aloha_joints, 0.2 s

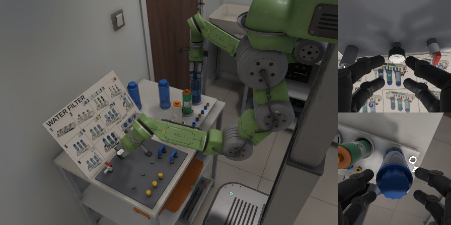R joints -1 -39 93 59 120 147 -168, 430 -194 210, 1 0 -100, 32 -95 0, 56, tips 18 -36 146, 18 36 146, -18 36 147, -18 -36 146. L joints 21 -21 37 89 44 -88 -95, 526 288 106, 56 -10 -82, 18 98 0, 28, tips 18 22 147, 18 -22 147, -18 -22 147, -18 22 147. Torso joints 813. Base. Camera -12 793 912, 40 -64 -66, -87 -49 -5
[0.361, -0.372, 0.651, 1.547, 0.761, -1.544, -1.664, 0.22, 0.018, 0.022, 0.147, 0.018, -0.022, 0.147, -0.018, -0.022, 0.147, -0.018, 0.022, 0.147, -0.009, -0.676, 1.615, 1.029, 2.101, 2.570, -2.932, 0.45, 0.018, -0.036, 0.146, 0.018, 0.036, 0.146, -0.018, 0.036, 0.147, -0.018, -0.036, 0.146, 0.813, 0.000, 0.000, 0.000]

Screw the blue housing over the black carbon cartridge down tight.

[0.361, -0.372, 0.651, 1.548, 0.761, -1.544, -1.662, 0.23, 0.018, 0.022, 0.147, 0.018, -0.022, 0.147, -0.018, -0.022, 0.147, -0.018, 0.022, 0.147, -0.009, -0.673, 1.620, 1.019, 2.099, 2.574, -2.938, 0.45, 0.018, -0.036, 0.146, 0.018, 0.036, 0.146, -0.018, 0.037, 0.147, -0.018, -0.036, 0.146, 0.813, 0.000, 0.000, 0.000]
